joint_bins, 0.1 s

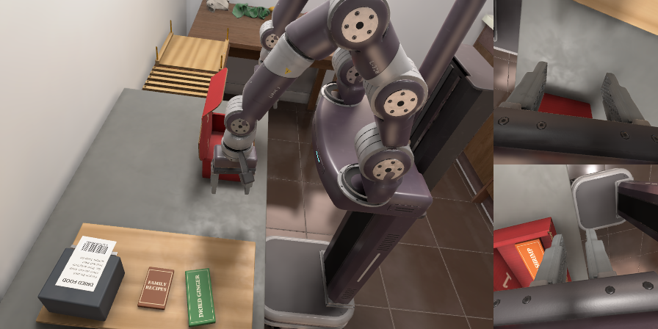R joints -4 19 -8 147 0 30 -86, 283 -173 1020, -13 0 -99, -99 1 13, 28. L joints -1 15 16 121 0 26 -81, 375 184 1003, 2 0 -100, 99 14 2, 71. Torso joints 757. Base. Camera 378 731 1636, -4 -71 -71, -99 -5 11

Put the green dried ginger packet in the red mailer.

128 128 128 128 128 128 128 76 142 132 127 122 129 132 116 197 128 128 128 128
